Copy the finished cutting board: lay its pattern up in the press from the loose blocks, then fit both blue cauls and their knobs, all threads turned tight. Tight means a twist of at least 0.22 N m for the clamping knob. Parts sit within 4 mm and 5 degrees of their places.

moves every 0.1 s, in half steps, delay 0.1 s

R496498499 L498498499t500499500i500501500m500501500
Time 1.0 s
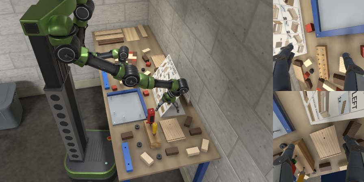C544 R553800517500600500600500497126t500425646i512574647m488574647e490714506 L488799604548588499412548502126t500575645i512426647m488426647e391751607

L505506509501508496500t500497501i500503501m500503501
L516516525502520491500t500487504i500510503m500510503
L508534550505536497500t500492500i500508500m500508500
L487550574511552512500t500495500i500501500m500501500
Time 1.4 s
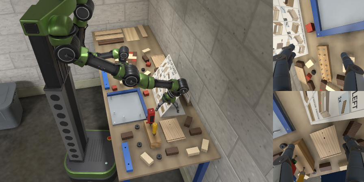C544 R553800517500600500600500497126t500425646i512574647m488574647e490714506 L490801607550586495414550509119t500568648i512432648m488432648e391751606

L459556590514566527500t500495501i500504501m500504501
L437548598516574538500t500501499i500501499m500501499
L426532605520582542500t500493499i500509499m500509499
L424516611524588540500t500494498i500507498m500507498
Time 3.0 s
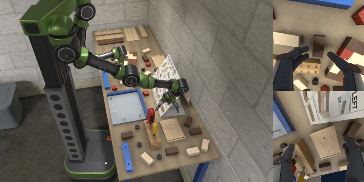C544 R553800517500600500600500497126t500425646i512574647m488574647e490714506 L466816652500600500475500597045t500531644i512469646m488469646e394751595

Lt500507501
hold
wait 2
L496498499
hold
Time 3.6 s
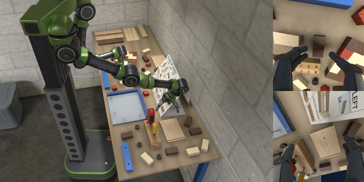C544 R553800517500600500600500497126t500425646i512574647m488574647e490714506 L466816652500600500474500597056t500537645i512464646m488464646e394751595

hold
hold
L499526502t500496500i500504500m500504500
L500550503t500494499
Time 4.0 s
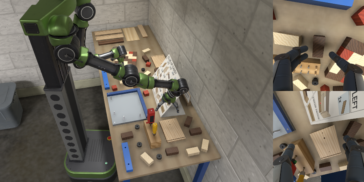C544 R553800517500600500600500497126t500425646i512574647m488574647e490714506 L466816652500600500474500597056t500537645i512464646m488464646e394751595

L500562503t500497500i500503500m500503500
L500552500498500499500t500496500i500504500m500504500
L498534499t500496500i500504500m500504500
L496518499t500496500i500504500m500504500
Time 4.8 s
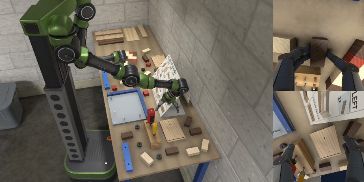C544 R553800517500600500600500497126t500425646i512574647m488574647e490714506 L466827652500600499474501597038t500528645i512472646m488472646e396752596

L500470500t500481493i500515496m500515496
L504442495500504500500t500477491i500518494m500518494
L520420472500518500500t500480493i500517495m500517495
L543412447500538500500i500518495m500518495
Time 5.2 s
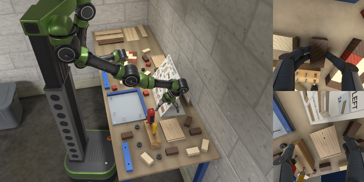C544 R553800517500600500600500497126t500425646i512574647m488574647e490714506 L467823652500600500475501597034t500525644i512474646m488474646e396752595

L565428416500560500500t500481494i500517495m500517495
L577452395500574500500t500482494
L578476378500584500500i500516496m500516496
L572488368498588499500
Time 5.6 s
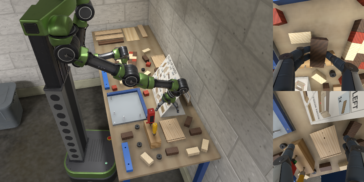C544 R553800517500600500600500497126t500425646i512574647m488574647e490714506 L477810639500600500506500600034t500525644i512474646m488474646e392751600

L563496361498590499500
L553498355498590499500t500483495
L539500352498590499500i500515496m500515496
L529500349496590499500t500484495
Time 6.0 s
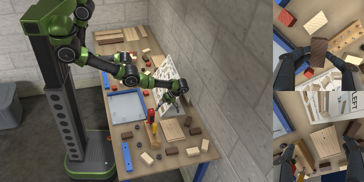C544 R553800517500600500600500497126t500425646i512574647m488574647e490714506 L489809615500600501557499582034t500525644i512474646m488474646e393752609

L517500352496586499500i500514496m500514496
L509502358497580500500t500485495i500513496m500513496
L501514388498564499500t500485496
L499524422498544499500
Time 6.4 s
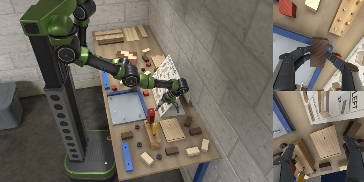C544 R553800517500600500600500497126t500425646i512574647m488574647e490714506 L493809589500600501591500541034t500525644i512474646m488474646e397752614

L497522459
L498512483497510500500
hold
hold
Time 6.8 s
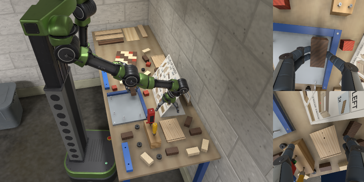C544 R553800517500600500600500497126t500425646i512574647m488574647e490714506 L493812579500600501597500523034t500525644i512474646m488474646e399753615

hold
L497520500497500500500t500486496i500512497m500512497
L497542500
L497554500499498502500
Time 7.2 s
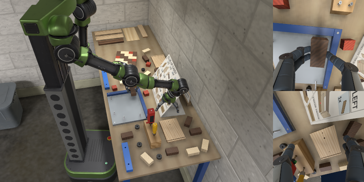C544 R553800517500600500600500497126t500425646i512574647m488574647e490714506 L493813579500600500598500522034t500526644i512474646m488474646e399753615

L499548502
L499532502
L497520500t500490497i500509498m500509498
Lt500496499i500503499m500503499
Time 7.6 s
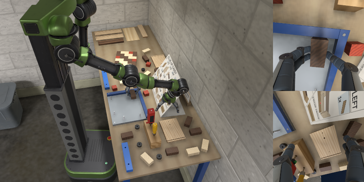C544 R553800517500600500600500497126t500425646i512574647m488574647e490714506 L493822579499600499597501523034t500526644i512474646m488474646e400753615

L496500499501500496500t500501500i500499500m500499500
L493488499507500472500t500502500i500498500m500498500
L494480501513500449500t500503500i500497500m500497500
L506480505512502453500t500504500i500496500m500496500
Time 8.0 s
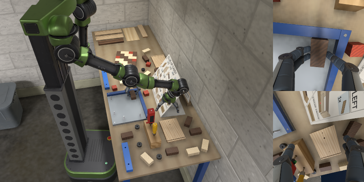C544 R553800517500600500600500497126t500425646i512574647m488574647e490714506 L493822579504600500597496523038t500527645i512472646m488472646e399752616

L524486509506502474500
L531494512
L528498513
L522500510
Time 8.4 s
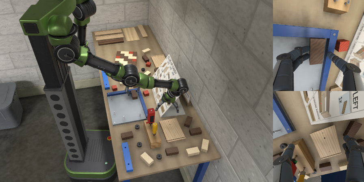C544 R553800517500600500600500497126t500425646i512574647m488574647e490714506 L496820581524597505594475522045t500531645i512469646m488469646e395751620

L519500508
hold
L503498503
hold
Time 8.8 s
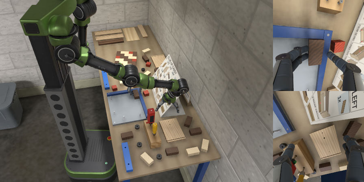C544 R553800517500600500600500497126t500425646i512574647m488574647e490714506 L500820582524597505594476522048t500531645i512466646m488466646e396752618

Li500503500m500503500
hold
Li500504499m500504499
Li500505499m500505499
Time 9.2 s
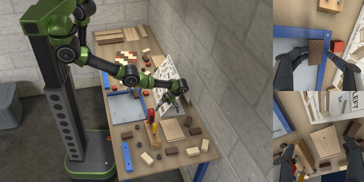C544 R553800517500600500600500497126t500425646i512574647m488574647e490713506 L500820582524597505594475522048t500531645i512466647m488466647e397752618

hold
Li500505499m500505499
R502498501500500497500 L497500500i500506499m500506499
R527500504502502481500 L483496496
R553500507505504465500t500503500i500497500m500497500 L469490491t500502500i500504500m500504500
R554494510506506454500t500506502i500496501m500496501 L469474491t500503500m500502500
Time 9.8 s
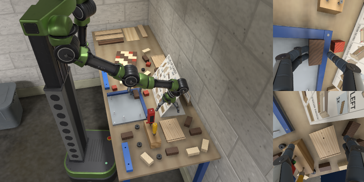C544 R555800517503600500600497497126t500425646i512574647m488574647e490714506 L499820582524597505594475522046t500531645i512469646m488469646e396752618

R537486512508506452500t500502500i500498500m500498500 L481458495t500503501i500497501m500497501
R508482512508506452500t500506502i500495501m500495501 L487456513499494502500t500506501i500492501m500492501
R472478516509508456500t500502499i500497499m500497499 L486466543499480504500t500506501i500491501m500491501
R439480518510508462500t500502500i500500499m500500499 L482480570497466507500t500501500i500498500m500498500
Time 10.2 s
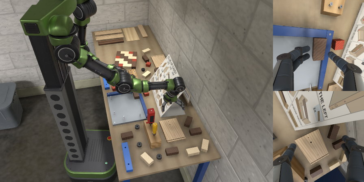C544 R564798519531595504595470493123t500430647i512570647m488570647e478729505 L496814582524597505594475523050t500535645i512468646m488468646e394751621

R406484527512508469500t500507501i500495501m500495501 L475490598497454510500t500506500i500493500m500493500
R381492543514508476500t500503499i500496500m500496500 L472496618496446512500t500502500i500498500m500498500
R365502563515506484500t500507499 L469498631494440513500t500509500i500491500m500491500
R364508580517504495500t500501498i500497499m500497499 L468498639492438514500t500504500i500497500m500497500
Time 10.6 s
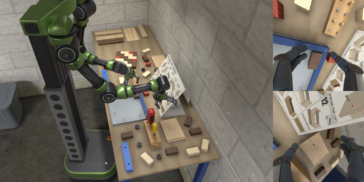C544 R550795524550586508586451485111t500436647i512565648m488565648e452746503 L492811597517598508587482546063t500541646i512461647m488461647e388750618

R369514592517498504500t500508499i500491499m500491499 L467492640490436512500t500508500i500492500m500492500
R377518599518492509500t500506501i500494501m500494501 L467482640491438511500i500496500m500496500
R380522601517486514500t500503500i500498500m500498500 L469468631492440509500t500508500i500491500m500491500
R381524600516482518500t500505500i500495500m500495500 L469456624491444508500t500509500i500490500m500490500
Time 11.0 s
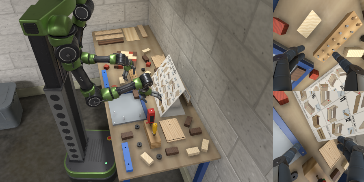C544 R527797540551585516586452480097t500442646i512557647m488557647e432753502 L486810622506600505564492577077t500548646i512454647m488454647e385749607

R380524601516478521500t500510499i500490499m500490499 L474452605492452507500
R380524601515474523500i500490499m500490499 L479454583493462505500
R382522602514472524500t500510500i500489500m500489500 L486468553497476503500
R382522602513470526500t500507500i500494500m500494500 L491482527
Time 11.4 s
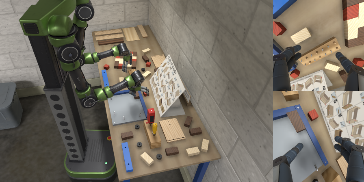C544 R506801559539587530592464487081t500451645i512549646m488549646e423754501 L481803642501600500538500593094t500556646i512445647m488445647e392751598

R382522602511470524500t500515499i500488500m500488500
R382524602510468526500t500505500i500495500m500495500
R382524602508466525500t500504500i500495500m500495500
R383524604507466526500t500503500i500498500m500498500
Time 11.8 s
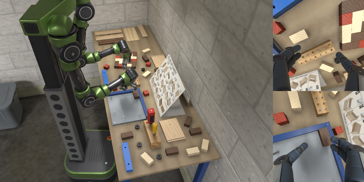C544 R484805577519589541598478502058t500463645i512539646m488539646e422754503 L481800645501600500533500594095t500557646i512445647m488445647e394752598

R384526602503464525500t500507499i500495500m500495500
R389530600501464524500t500502500i500498500m500498500
R406540581499468520500t500497500
R431548554499478517500
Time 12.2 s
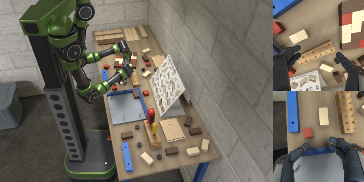C544 R464810596497590544597492523051t500467645i512536647m488536647e426753510 L481801645500600500533500594095t500557646i512445647m488445647e394752598

R460542527498486512500
R480524509
hold
hold
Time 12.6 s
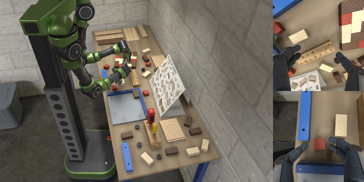C544 R454817604485589542594500533055t500463645i512536647m488536647e429751517 L481801645500600500533500594095t500557646i512445647m488445647e394752598

hold
hold
R498500499
R500506497t500504500i500496500m500496500
R502526494501502498500t500507499i500494499m500494499
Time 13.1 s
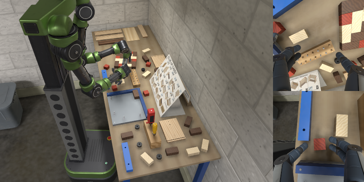C544 R454817603485589543594500533055t500463645i512536647m488536647e429751517 L481801645500600500533500594095t500557646i512445647m488445647e394752598

R503546493t500504500i500496500m500496500
R502554494i500499500m500499500
R501548496t500507499i500494499m500494499
R500532497t500503500i500496500m500496500
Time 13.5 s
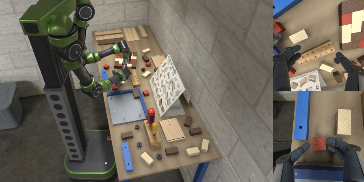C544 R455824603486589543595500533046t500468645i512531646m488531646e430751518 L481801645500600500533500594095t500557646i512445647m488445647e394752598

R498518499t500504501i500496501m500496501
Rt500503501i500497501m500497501
Rt500507499i500494499m500495499
R497498497t500517494i500486496m500486496
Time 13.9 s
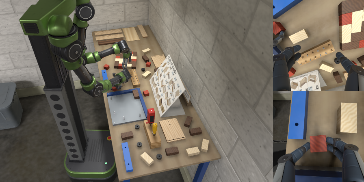C544 R455829603486589543595500532038t500472645i512527647m488527647e431750519 L481801645500600500533500594095t500557646i512445647m488445647e394752598

R497490497t500523491i500482494m500482494
R498466499t500519493i500485495m500485495
R504438495500506500500t500517495i500484496m500484496
R517414483500530500500t500516495i500485496m500485496
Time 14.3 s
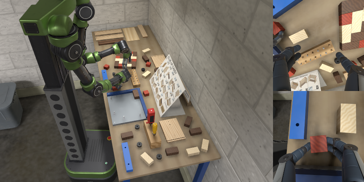C544 R455827603486589543595499532033t500475644i512526646m488526646e430750519 L481801645500600500533500594095t500557646i512445647m488445647e394752598

R532408467502556501500t500515495i500486496m500486496
R549426452502582501500t500515496
R561452444502598501500t500514496i500487497m500487497
R566474440500606500500
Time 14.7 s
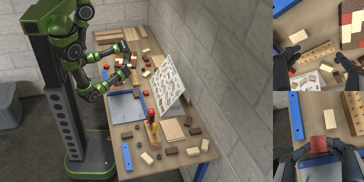C544 R461812598498589545600500504034t500475644i512526646m488526646e423753508 L481801645500600500533500594095t500557646i512445647m488445647e394752598

R568488441500610500500t500514496i500488497m500488497
R568494441501610498500t500513496
R568498444501610498500m500489497
R567502446501608498500t500512497i500489497
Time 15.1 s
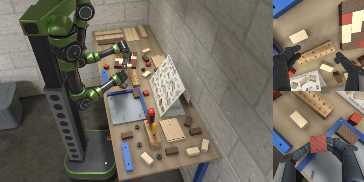C544 R474809588526589536581500442034t500475644i512526646m488526646e413755496 L481800645500600500533500594095t500557646i512445647m488445647e394752598

R563506451501600498500
R550520460503576497500
R533530475503552497500
R516526487t500512497
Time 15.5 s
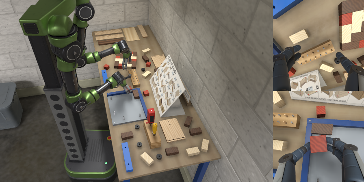C544 R485810578542589515534500406034t500474645i512526646m488526646e408754491 L481800645500600500533500594095t500557646i512445647m488445647e394752598

R505514494500512497500m500490497
R501502498
hold
hold
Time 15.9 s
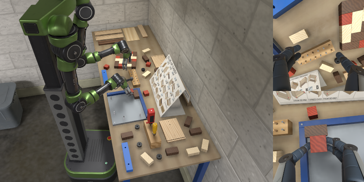C544 R488813577544589510522500402034t500474645i512526646m488526646e408754491 L481801645500600500533500594095t500557646i512445647m488445647e394752598

R500522500497500500500 L495518491500492500500
R502542501 L489538478500482500500
R502554501 L478554454500468500500
R502548501 L467558435500454500500
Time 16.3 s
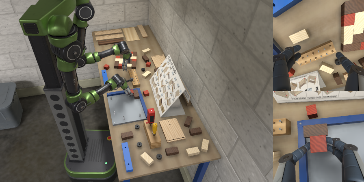C544 R488817577544589509522499402034t500474645i512526646m488526646e409754492 L480803644500600500529500596095t500557646i512445647m488445647e393751598

R500534500 L454542420500442500500
R498520499500500500500t500509498i500492498m500493498 L447524416500440500500
Rt500503499i500497499m500497499 L454518432500452500500
R500498497504500501500t500499500i500501500m500501500 L467524455499468502500
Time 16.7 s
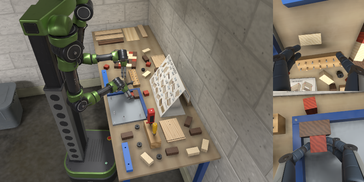C544 R488824577544589509522499402034t500474645i512526646m488526646e410755493 L473812631501600500497500600095t500557646i512445647m488445647e388750603

R499490494526498506500t500498500i500502500m500502500 L485520477499484502500
R498484490551498513500t500497500i500503500m500503500 L495510491
R499480492563500515500t500496500i500504500m500504500
R500482510545502508500t500495500i500504500m500504500
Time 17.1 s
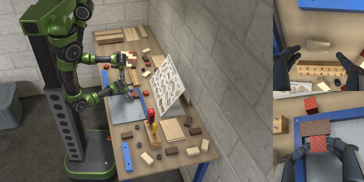C544 R488823577541589521522513403039t500471645i512528646m488528646e408754491 L469815625500600500483500599095t500557646i512445647m488445647e386750606

R497488526m500503500
R497496536506500499500i500502500
R495500532
R496500527
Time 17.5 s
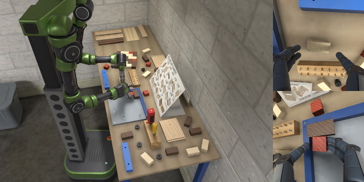C544 R488821580538584538521532408047t500467645i512532646m488532646e406754490 L469815625500600500483500599095t500557646i512445647m488445647e386750606

R495498519
R497498510
hold
hold
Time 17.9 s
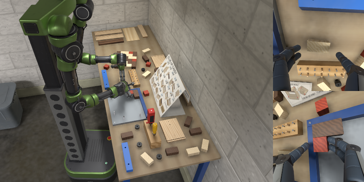C544 R487821584538584538521532408049t500467645i512532646m488534647e408754491 L469815625500600500483500599095t500557646i512445647m488445647e386750606

Rt500500501
Rm500497500
hold
Rm500496500
hold
Rm500495500
R498498496 L498508499t500499500
R501496480 L502532501t500492500i500506500m500506500
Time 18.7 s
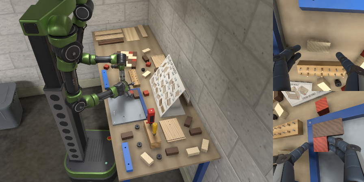C544 R487821584538584538521532408049t500467646i512532646m488534647e408754492 L469815625500600500483500599095t500557646i512445647m488445647e386750606

R504484467m500495500 L504556501t500496500i500504500m500504500
R502460463499502502500m500498500 L503560500t500496500i500504500m500504500
R494444457496510505500m500501500 L500550500t500496500i500504500m500504500
R481452425492524509500m500503500 L498532499m500504500
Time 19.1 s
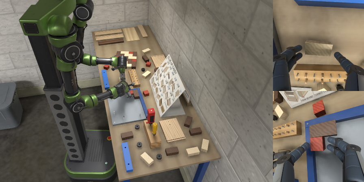C544 R488818580538584538521532408047t500467646i512532646m488530647e405754490 L470823625500600500483500599086t500552646i512449647m488449647e388750606

R471472387489538517500 L498516499t500496500i500504500m500504500
R466486360487546520500 Lt500497500i500504500m500504500
R471494348487550523500 Lt500494500i500504500m500504500
R478498346486552524500 Lt500483498i500512499m500512499
